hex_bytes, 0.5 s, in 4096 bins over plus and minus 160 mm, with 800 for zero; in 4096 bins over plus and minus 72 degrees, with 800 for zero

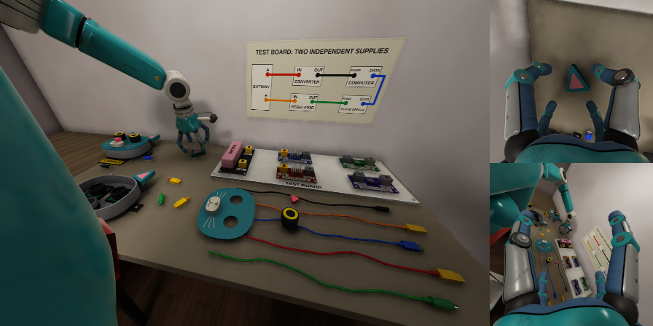R 230 -145 -21, -68 18 71, 74 11 67, 126, tips 0 -73 123, 72 0 123, 0 72 123, -72 0 123. L -183 263 569, 6 96 26, 68 15 -72, 78, tips 0 46 123, 45 0 123, 0 -45 123, -45 0 123. Base. Head 46 31. Camera 309, 0 52 85, 100 0 0

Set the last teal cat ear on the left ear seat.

80080080080080080000080080080080080080080080080080080080082D8107BD79D75A718618800800800800800800800800800800800800800800800800800
